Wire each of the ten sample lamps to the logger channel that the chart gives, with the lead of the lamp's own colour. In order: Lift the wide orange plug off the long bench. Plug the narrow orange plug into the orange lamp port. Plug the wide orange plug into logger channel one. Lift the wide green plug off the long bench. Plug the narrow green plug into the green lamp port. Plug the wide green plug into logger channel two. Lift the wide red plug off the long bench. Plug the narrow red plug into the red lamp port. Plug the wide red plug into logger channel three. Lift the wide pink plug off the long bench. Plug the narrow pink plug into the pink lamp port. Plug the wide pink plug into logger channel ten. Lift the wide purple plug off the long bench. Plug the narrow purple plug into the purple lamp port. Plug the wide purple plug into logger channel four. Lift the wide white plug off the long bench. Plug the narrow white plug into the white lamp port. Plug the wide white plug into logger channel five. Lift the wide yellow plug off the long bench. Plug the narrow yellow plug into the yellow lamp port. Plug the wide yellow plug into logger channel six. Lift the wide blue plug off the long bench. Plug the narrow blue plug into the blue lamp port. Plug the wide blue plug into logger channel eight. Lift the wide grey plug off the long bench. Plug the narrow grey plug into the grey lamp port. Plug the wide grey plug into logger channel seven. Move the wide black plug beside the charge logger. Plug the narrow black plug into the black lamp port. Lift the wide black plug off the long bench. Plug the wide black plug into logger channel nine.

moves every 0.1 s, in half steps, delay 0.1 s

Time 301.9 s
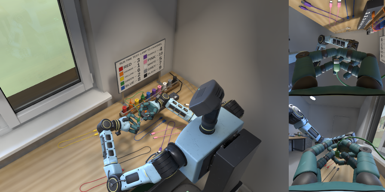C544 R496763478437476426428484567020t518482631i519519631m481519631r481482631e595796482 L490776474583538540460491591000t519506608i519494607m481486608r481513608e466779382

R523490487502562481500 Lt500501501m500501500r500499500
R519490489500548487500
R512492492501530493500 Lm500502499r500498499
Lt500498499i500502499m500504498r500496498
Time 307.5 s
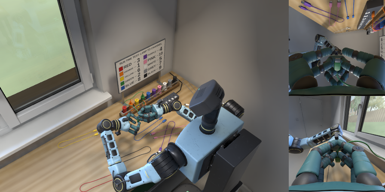C544 R492760473408493460461494592000t518495631i519506632m481509631r481493631e607800475 L489776474583538540460491591020t519518609i519482609m481482609r481518609e473786388

L502500499500500500500
hold
hold
hold
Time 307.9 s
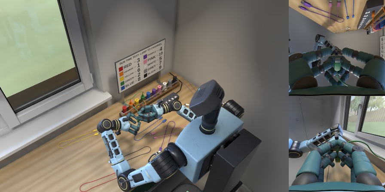C544 R492760473408493460461494592000t518495631i519506632m481509631r481493631e607800475 L490776474583538540461491591020t519518609i519482609m481482609r481518609e477789392

hold
L496496495
R501500502499500498500 L487490491e482486491
R491502509498498492500 L467482482e469476481
R477504517497496479500 L452476474e463470482
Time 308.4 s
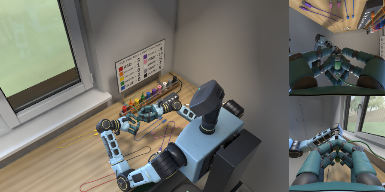C544 R491760473408493460461494592000t518495631i519506632m481509631r481493631e606800476 L488775473584538540461491591020t519518609i519482609m481482609r481518609e476788391

R455512535496494460500 L441472468
R432518552495496438500 L438470467e462466485
R417522564495506425500 L448474474e465468483
R411524569499518419500 L461480479498498501500e469470481
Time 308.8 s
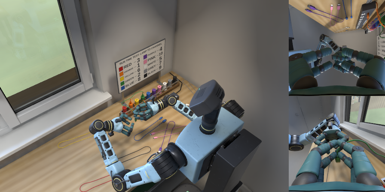C544 R484763479410512457457506590000t518495631i519506632m481509631r481493631e599797483 L479771469583538540460491591020t519518609i519482609m481482609r481518609e471784389

R414526567505534422500 L476492478488494499500e478480477
R417524564512548428500 L487502473474486497500
R424524560517560439500 L492514455450470493500
R429522556523570449500 L491524440426456489500
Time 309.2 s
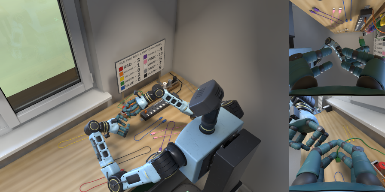C544 R470768489417549472478518596000t518495631i519506632m481509631r481493631e582784495 L475770465582540540457498590020t519518609i519482609m481482609r481518609e467780385

R440522555525576464500 L492530426409442486500
R453518555528578476500 L491530420400434485500
R486512564524574486500 L493530419398428486500
R523506577520568495500 L494528421399424488500
